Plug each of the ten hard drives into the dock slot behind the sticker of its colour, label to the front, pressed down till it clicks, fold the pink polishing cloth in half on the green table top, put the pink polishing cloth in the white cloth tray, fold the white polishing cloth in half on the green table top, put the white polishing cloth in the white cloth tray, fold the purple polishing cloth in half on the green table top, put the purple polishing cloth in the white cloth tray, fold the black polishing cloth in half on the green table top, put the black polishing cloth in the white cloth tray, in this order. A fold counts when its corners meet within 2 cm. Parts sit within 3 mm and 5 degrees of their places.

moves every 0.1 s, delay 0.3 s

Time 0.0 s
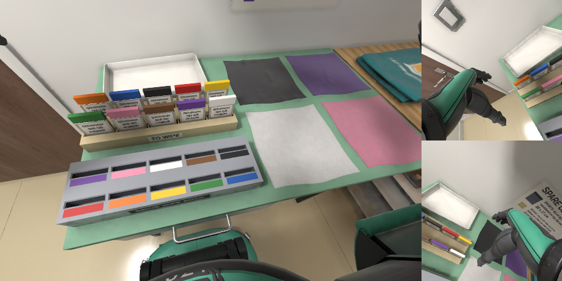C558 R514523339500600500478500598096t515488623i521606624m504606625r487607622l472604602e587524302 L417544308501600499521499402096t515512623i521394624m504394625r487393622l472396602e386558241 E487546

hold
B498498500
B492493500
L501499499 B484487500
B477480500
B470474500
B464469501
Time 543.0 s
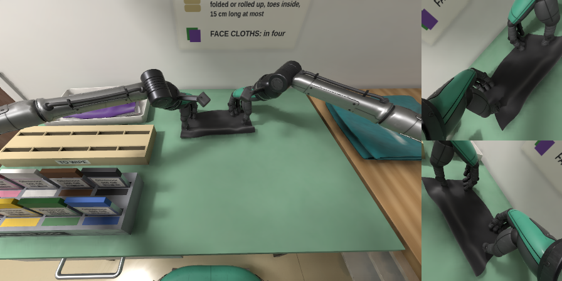C551 R527604359497600498443500582039t515519625i521573626m504573626r488574622l473575610e600552278 L486604353503600500474501403042t515481624i521424625m504424625r488424621l473422609e406545283 E500538

R499495501 L500496499
R500489500 L500490500
R500483499t500499500m500499500 L500484499t499500500
R500479497 L501479497t500497500e498488500
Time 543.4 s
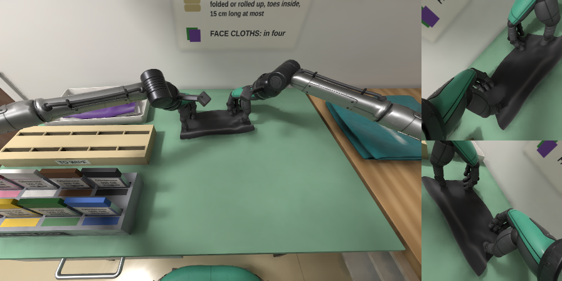C551 R527603360497600498442500581037t515522624i521573626m504575625r488574622l473575610e599550278 L486603352503600500476501403046t515485625i521424625m504424625r488424621l473422609e405545283 E500538

R500478494 L501478494t500496500
R500485495m500499500 L500485495
L500494498
hold
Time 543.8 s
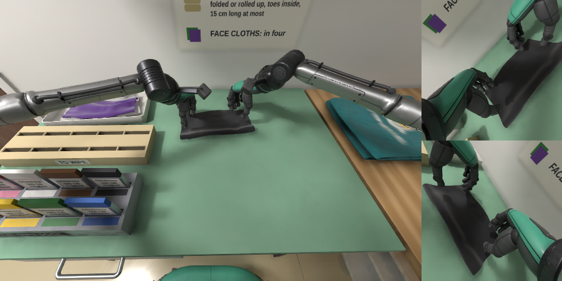C551 R527595358497600498442499581037t515521624i521573626m504574625r488574622l473575610e600548278 L486595351503600501475502403044t515484625i521424625m504424625r488424621l473422609e404541283 E500538

hold
hold
hold
hold
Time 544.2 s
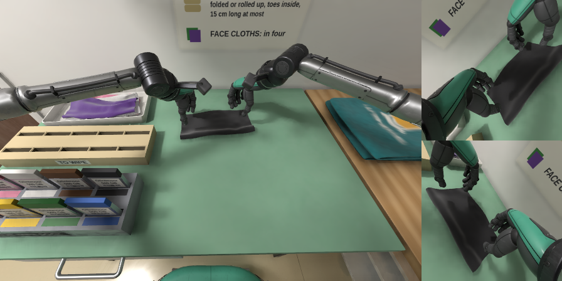C551 R527594358497600498442500581037t515521624i521573626m504573625r488574622l473575610e601547278 L486594351503600500475501403044t515483625i521424625m504424625r488424621l473422609e404541282 E500538

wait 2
R502500497500503500500t500499500i500501500m500501500r500501500l500502500 L500500497500498500500t500496499i500501500m500501500r500501500l500501500
R504501493500506500500 L500500493500497500500t500492499i500503500m500502500
R508502488500508500500i500501500 L499502487500496500500t500497500i500501500m500501500
R510503482500508500500 L497503482500496500500t500502500m500501500r500501500
R514505477500508500500 L497506477500495500500t500503500
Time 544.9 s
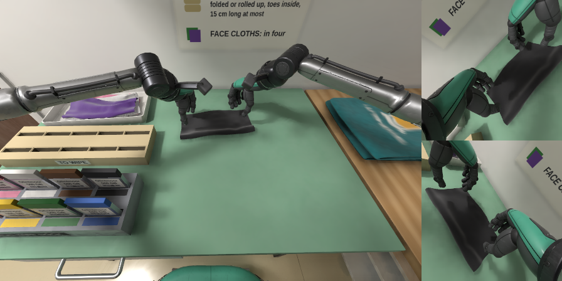C551 R528595357497600498445500584038t515520624i521573626m504574625r488574622l473576610e602547277 L486594350503600500478501403039t515479624i521426625m504425625r488425621l473423609e404541282 E500538

R515507475499508500500 L497509476500495500500
R513512480499509500500 L498513481499496500500
R508516488499509500500 L498516489499496500500
R503516494499508500500 L500514496499496500500
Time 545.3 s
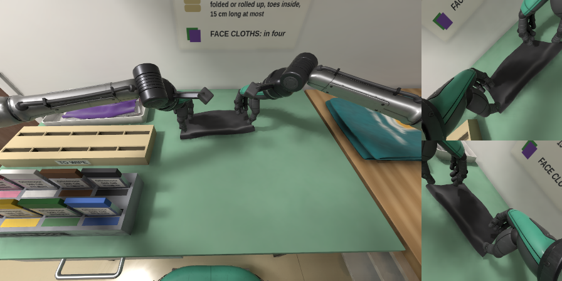C551 R533597347496600499457500590039t515520624i521574626m504574625r488575622l473577610e609548271 L485597340504600501485502401039t515480624i521426625m504426625r488425621l473423609e401543280 E500538

R501511498500507500500 L500510499500496500500
R500508500500505499500e499500502 L500507500
R500507499 L500506499e502499502
hold
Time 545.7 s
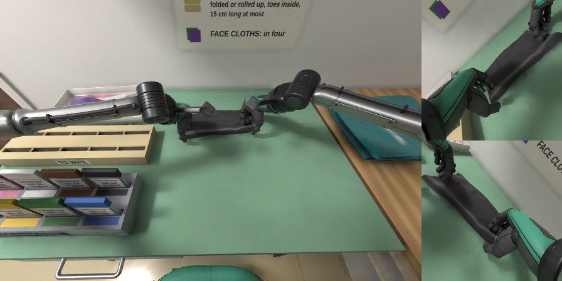C551 R535602345496600499466500594039t515520624i521574626m504574625r488575622l473577610e611550268 L484602338504600500490501401040t515480624i521426625m504426625r488425621l473423609e401545279 E500538

L500501500
R500501500
hold
hold
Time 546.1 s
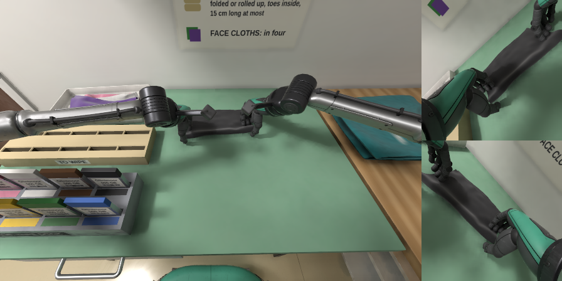C551 R535604345497600499468500595039t515520624i521574626m504574625r488575622l473577610e610549268 L484603338503600501490501400039t515480624i521426625m504426625r488425621l473423609e401545280 E500538

R500501501t500502500i500498499m500498500r500498500l500499500 L500501501t500498500i500503500m500502500r500502500l500503500
R499501502500500501500t500505500i500496499m500499500r500493500l500493500 L500501502t500496500i500502500m500501500r500506500l500506500
R499501502t500501500i500497500m500498500r500498500l500500499 L500501502500500500500t500499500m500502500r500502500l500502500
R499501502t500502500i500499500r500496500l500496500 L500501502t500496500i500505500m500504500r500504500l500504500
R499500503t501511498i500495499m500497500r500497500l500496500 L500501503t500496500r500503500
R499500503t500503500i500496500m500497500r500495500 L500500503i500505500m500504501r500505500l500505500
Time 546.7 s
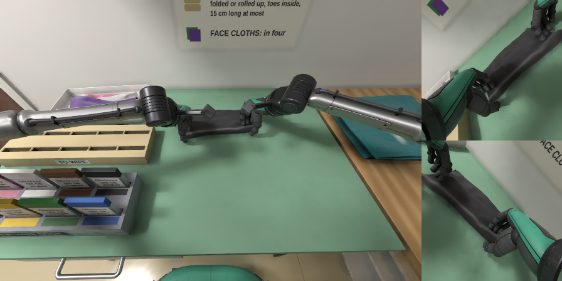C551 R534604346496600499468499595033t515523624i521570625m504572625r488570622l473573609e610550269 L484604339503600501490501400035t515478624i521428625m504428625r488429621l473427609e401545280 E500538

R499500503t500502501m500497501l500497500 L500500503t500496500i500504500m500504501
R499500502t499499501i500498501m500497501 Lt500498500i500502500m500499501r500503500l500504500
Rt500510498i500496499m500499500r500497500l500496500 L500501501t501488497i500507498m500502499r500504500l500504500
Rt502521493i499490497m500495498r500496500l500495500 Lt502480494i499511497m500505498r500504500l500504500
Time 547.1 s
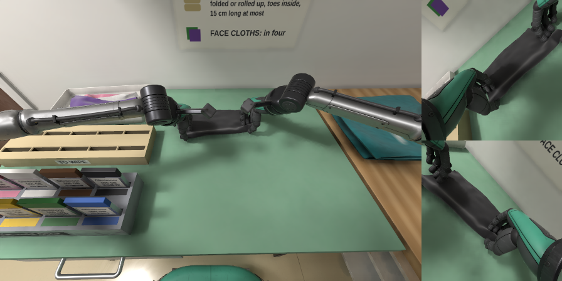C551 R534604347496600499468500595024t515527624i521566625m504567625r488566622l473569609e610550269 L484603340503600501491501400024t515473624i521434625m504433625r488434621l473432609e402545280 E500538

Rm500495499 Lt501484495i499508498m500504499
Rt501507498i500496499m500497500r500498500 Lt500493499i500503500r500502500l500502500
Rt499497502i500500501m500500501r500498500l500498500 Lt499502502i500500501r500503500l500502500
Rt499495503i500501501m500501501r500498500 Lt499504502i500499501m500500501l500503500
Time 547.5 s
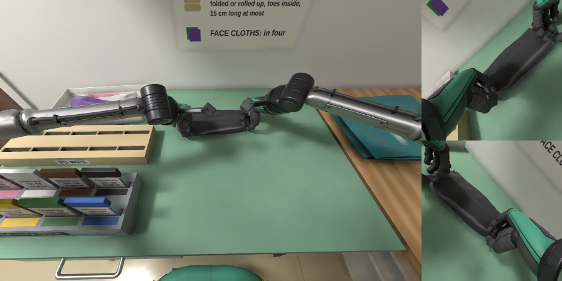C551 R534604347496600499468500595002t517544620i520559623m504563623r488562622l472564609e609550270 L484604340503600501490501400003t517458620i520443623m504437624r488438621l473436609e402545280 E500538

Rt499494503r500497500l500497500 Lt499505502m500501501r500503500l500503500
Rm500500501 Ll500503500
Rr500498500l500498500 Lt500503501r500502500
Rt500498501i500501501 Lt500502501r500502500
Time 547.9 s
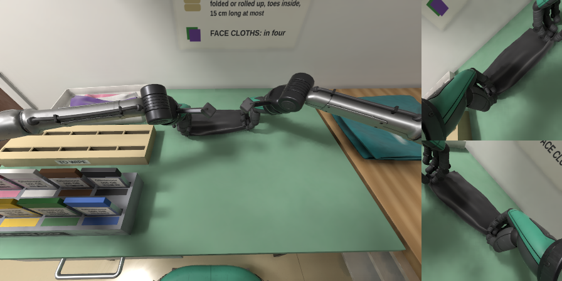C551 R534604347496600499468500595008t515538623i520560624m504562624r488559622l472561609e609550270 L484604340503600501490501400008t516462623i520442624m504437624r488442621l473440609e402545280 E500538

Rr500499500 Lt500503501l500501500
R500500499498500499500t500496500i501502500m500502500r500502500l500502500 Li501499501
R501500498496500498500t500495500i501502500r500505500l500505500
R501500498t500489500i500509500m500508500r500511500l500511500
R501500497t500495501i500504501m500503501r500507500l500506500 Lm500501501l500501500
R501501496501500501500t500492500i500507500m500508501r500509500l500508500
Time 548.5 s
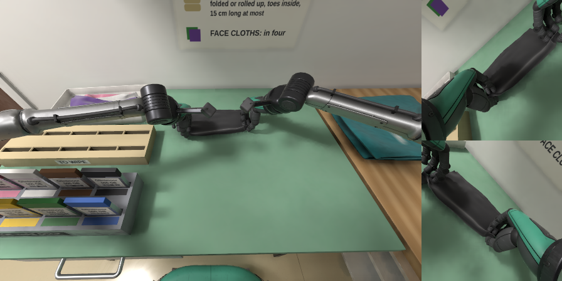C551 R534604346497600497468502595015t515533624i521562625m504564625r488560622l472562609e609549270 L484604340503600501490501400012t515466624i521441625m504437625r488444621l473442609e402545280 E500538

R501501496502500501500t500493500i500506500m500509501r500507500l500507500 Lr500501500
Rm500509501r500506500
Rm500508501 Lm500501500
Rm500507501
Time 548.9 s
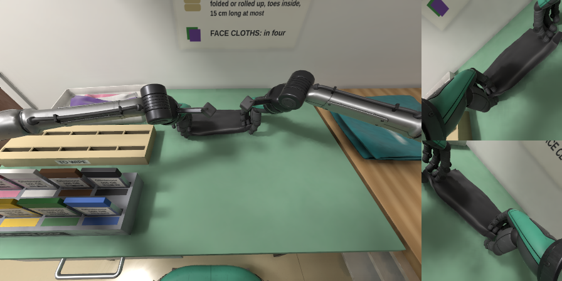C551 R535604345497600497468502595029t515525624i521569625m504569625r488570622l472571610e610549269 L484603341503600501490501400012t515466624i521441625m504438625r488444621l473443609e402545280 E500538

hold
hold
Rm500503501
R500500501
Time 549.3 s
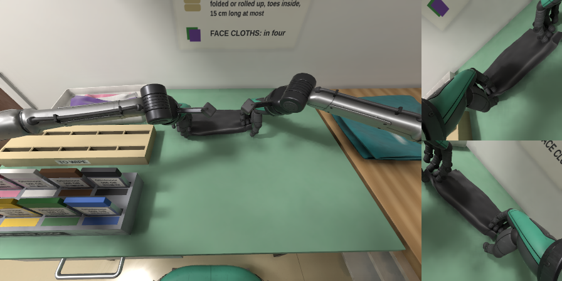C551 R535604345497600498468501595039t515520624i521573625m504576625r487574622l472575610e610550269 L484603341503600501490501400012t515466624i521441625m504438625r488445621l473443609e402545280 E500538

R500498501
R499495501500499500500m500502501
R496495501501497501500m500501501
R493496499503495501500m500498500
R492500498m500496499
R492502498501498500500
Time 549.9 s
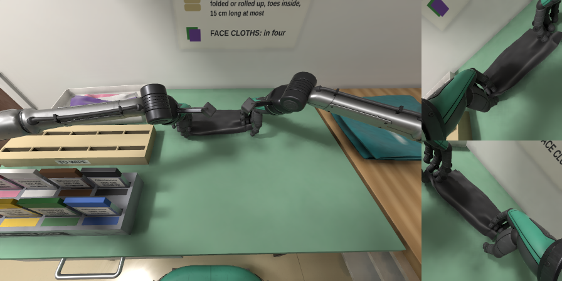C551 R534602345497600498467501594040t515520624i521573625m504578626r487574622l472575610e610549269 L484603341503600501490501400011t515466624i521441625m504438625r488445621l473443609e402545280 E500538

R494505498m500498500
R498505499t500501500i500499500m500498500r500498500l500499500
R500504500t500503500m500499500
R499501501t500501500i500498500m500498500r500498500
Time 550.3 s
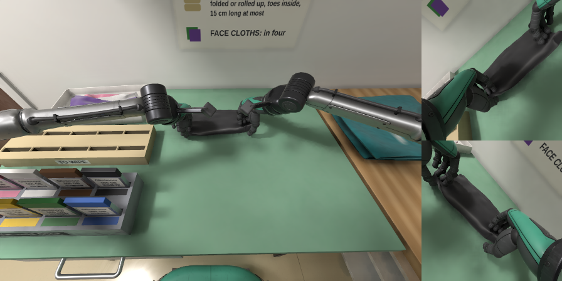C551 R531603345496600500463499593038t515520624i521573625m504574625r487574622l472575610e609550269 L484603341503600501490501400011t515466624i521441625m504438625r488445621l473443609e402545280 E500538

R499501502t500502500i500499500m500499500r500495500l500495500
Rt500502500i500499500r500495500l500494500
R499500502t500499500r500498500l500497500
Rt500502500i500499500m500500501r500498500l501498500
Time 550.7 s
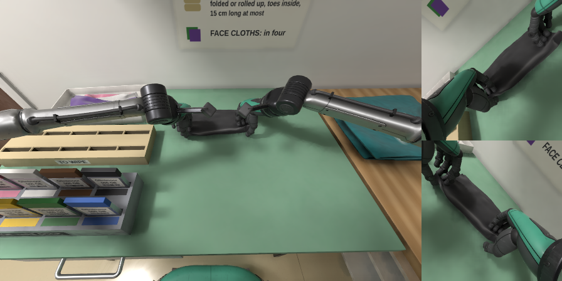C551 R531604345496600500463498593035t515522624i521571625m504572625r488571622l472573610e609550270 L484603341503600501490501400011t515466624i521441625m504438625r488445621l473443609e402545280 E500538

R499500502r500498500
Ri500499500l500498500
Ri500499500m500499500r500501500l500501500
Rt500502500r500499500l500499500
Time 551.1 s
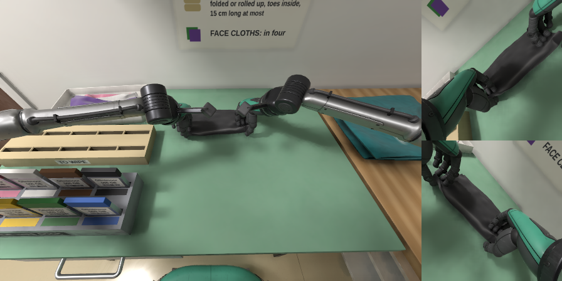C551 R531604346496600500463499593032t515523624i521570625m504570625r488568622l473569610e609551270 L484603341503600501490501400011t515466624i521441625m504438625r488445621l473443609e402545280 E500538

Rt500502500l500498500
Rt500501500r500499500l500500499
Rt500502500i500499500r500498500l500498500
Rt499500500m500499500r500503500l500503500
R500501500t500502500m500500501r500499500l500499500
Rt500499500i500499500m500499500r500503500l500503500
hold
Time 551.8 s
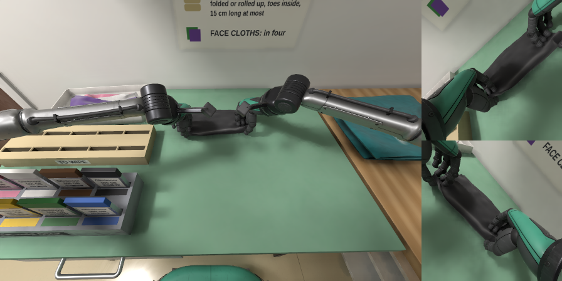C551 R530604346496600500463498593027t515527624i521569625m504569625r488567622l472568609e608551270 L484603341503600501490501400011t515466624i521441625m504438625r488445621l473443609e402545280 E500538

Rm500499500
hold
Rm500499501
Rt500501500m500500501r500496500l500496500
R500501500500500501500t500503500i500499500m500499500r500495500l500495500
R500502501m500500499
R499501502500500500500i500497500m500497500r500500499l500500499
